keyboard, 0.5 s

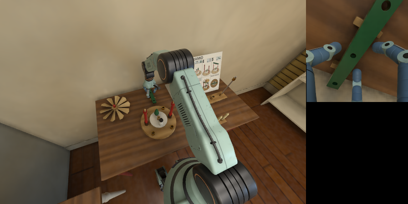R -27 695 587, 0 100 -1, -95 0 -32, 60, tips 0 -38 146, 32 19 147, -33 19 146. Base. Camera 725, 0 82 58, 100 0 0

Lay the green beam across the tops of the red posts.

> f3 x8 thumb 0 5 0 index -4 -2 0 middle 4 -2 0
